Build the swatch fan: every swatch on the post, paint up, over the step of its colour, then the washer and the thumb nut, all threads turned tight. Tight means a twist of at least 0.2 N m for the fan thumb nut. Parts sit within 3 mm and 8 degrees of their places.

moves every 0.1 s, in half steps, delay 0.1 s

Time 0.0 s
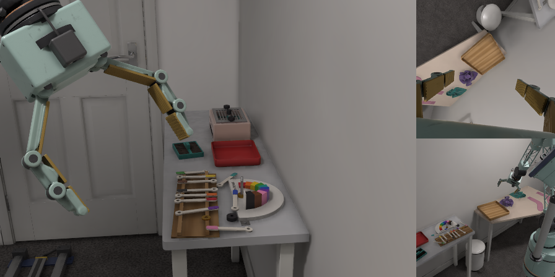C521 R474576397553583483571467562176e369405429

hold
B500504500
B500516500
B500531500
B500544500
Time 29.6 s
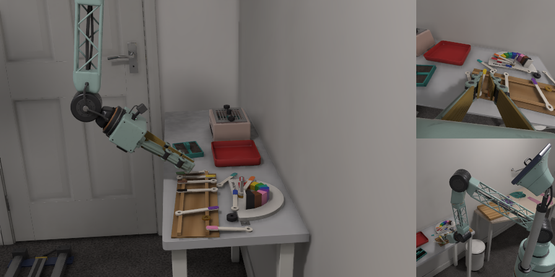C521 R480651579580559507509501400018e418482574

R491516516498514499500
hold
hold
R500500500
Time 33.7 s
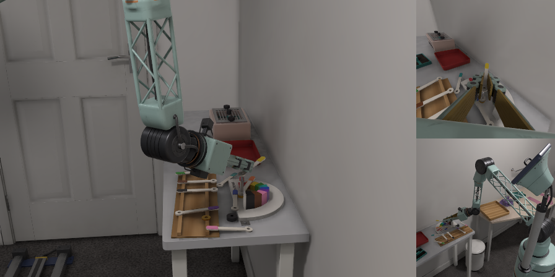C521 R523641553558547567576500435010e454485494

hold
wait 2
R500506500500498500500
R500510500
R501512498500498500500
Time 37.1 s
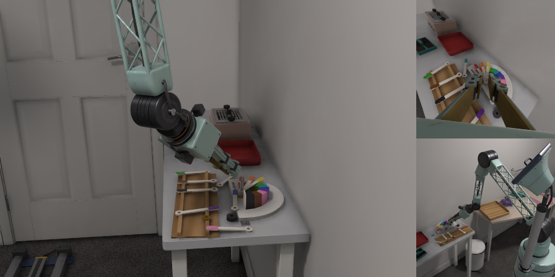C521 R512640546550569552575496434018e444468496

R475504542462506518500
R476508546461508520500
R476508551463510521500
R476510551464510524500
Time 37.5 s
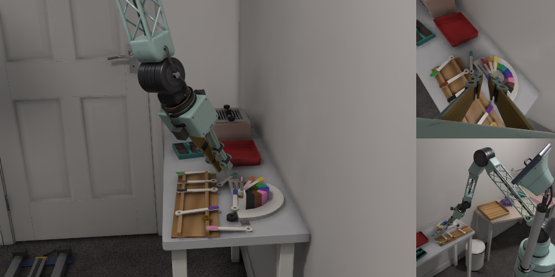C521 R506641555541586531573489433018e434458514

R478510551466512524500
R482510553468514523500
R481512555471516527500
R479512554475516528500
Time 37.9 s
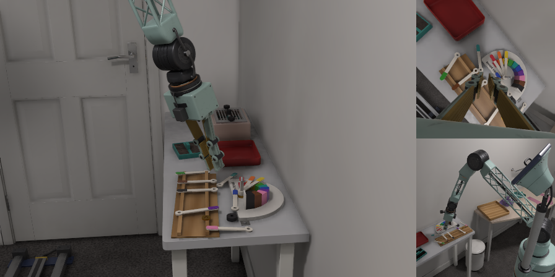C521 R501644566527596507570485430018e427459533

R476516555477516529500
R477516553481518529500
R478518551483520530500
R477520549487518531500
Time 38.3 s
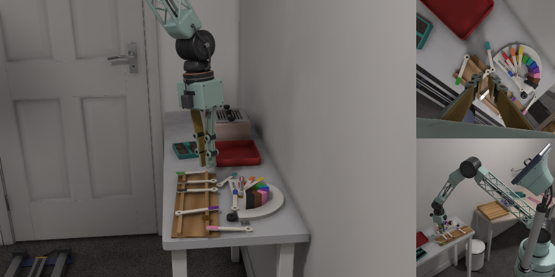C521 R496647577505599489563488423018e428469548

R479522548489518535500
R480524546493518536500
R481524544496516535500
R481526535498514534500
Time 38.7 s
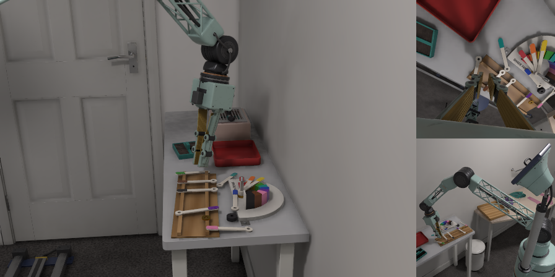C521 R492650586482597482555495417018e434488556

R484526528500514530500
R490522518500510524500
R493514510502506516500
R497508503
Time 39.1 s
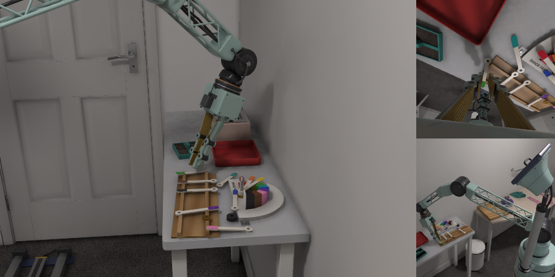C521 R489655593459589482547504412018e442507559

hold
hold
hold
hold
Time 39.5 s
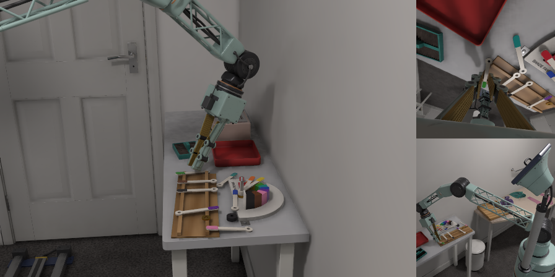C521 R488655593457589483546506411018e443510559

hold
R500502500
hold
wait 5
R499508497503504499500
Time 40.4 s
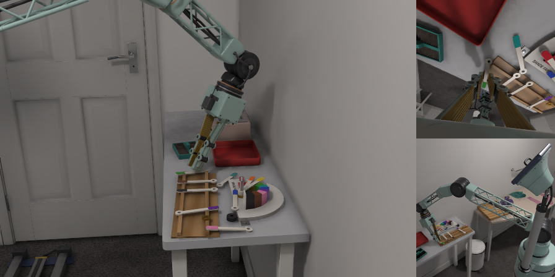C521 R488655593457589483546506411018e443510559

R496516494503508497500
R496516494
R496512498
hold
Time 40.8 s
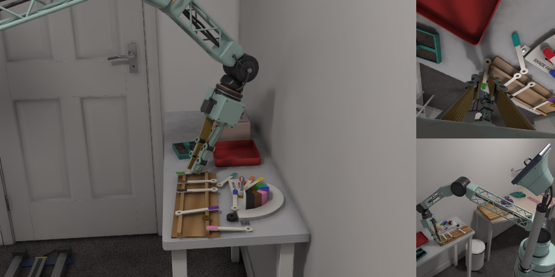C521 R488658592457589486543506410018e443509557

R500504500
R500500500500500500491
hold
hold
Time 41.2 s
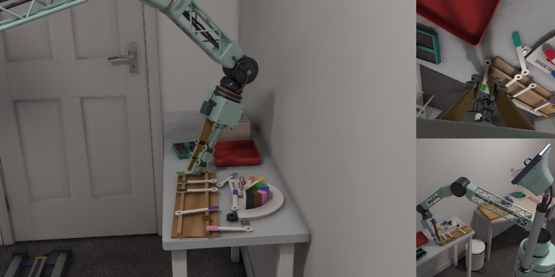C521 R488659592457589486543507410018e443510557

hold
hold
hold
R500500500500500500497
hold
